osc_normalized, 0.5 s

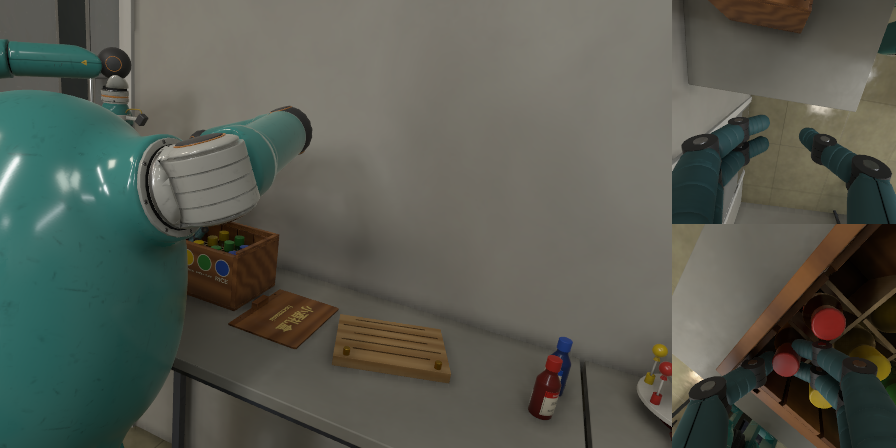R 416 142 119, -12 13 -98, 70 -69 -18, 11, tips 0 -14 145, 12 15 147, -12 14 146. L 393 331 270, 0 -1 -100, -99 -12 0, 28, tips 0 23 145, 12 -22 147, -12 -22 146. Base. Camera -456 -618 541, 88 37 -29, 42 -90 12

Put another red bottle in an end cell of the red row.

[0.000, 0.000, 0.000, 0.000, 0.000, 0.000, 0.72, 0.000, -0.058, 0.016, 0.000, 0.068, 0.021, 0.000, 0.055, 0.015, 0.000, 0.000, 0.000, 0.000, 0.000, 0.000, 0.55, 0.000, 0.000, 0.000, 0.000, 0.000, 0.000, 0.000, 0.000, 0.000, 0.000, 0.000, 0.000]
